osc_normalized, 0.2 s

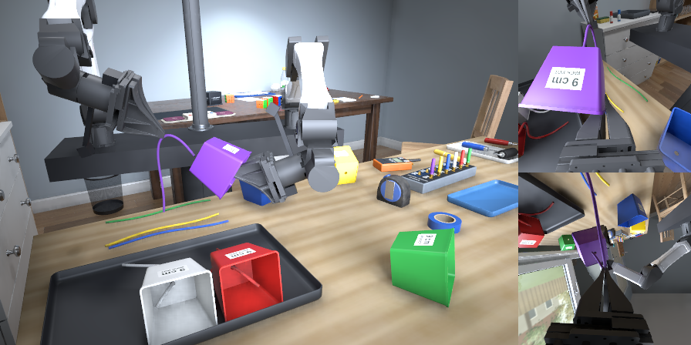R 447 -143 211, 15 91 -38, -91 27 31, 1. L 471 -7 125, -28 -90 -34, -95 30 -1, 1. Camera 1145 -143 364, -90 26 -34, 29 96 -3

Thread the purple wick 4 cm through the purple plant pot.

[0.000, 0.000, 0.000, 0.000, 0.000, 0.000, 1.00, 0.000, 0.000, 0.000, 0.000, 0.000, 0.000, 1.00]
